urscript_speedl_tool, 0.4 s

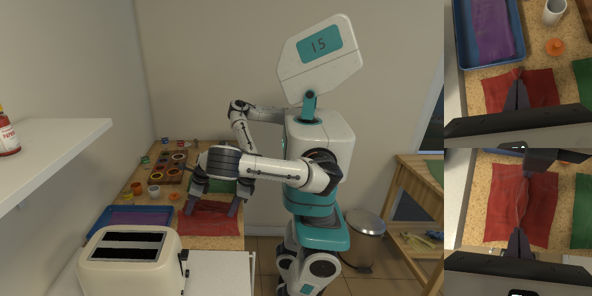R 18 698 784, -33 94 3, 8 0 100, 2. L -159 700 801, -34 94 2, 8 1 100, 2. Base. Camera 729, -1 45 89, 100 3 0

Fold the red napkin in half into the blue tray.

speedl(in_tool([0.031, 0.001, -0.090, 0.00, 0.00, 0.00]), a=5) # right
rq_move(255) # right
speedl(in_tool([0.033, -0.001, -0.091, 0.00, 0.00, 0.00]), a=5) # left
rq_move(255) # left
set_base([0.000, 0.000, 0.000])
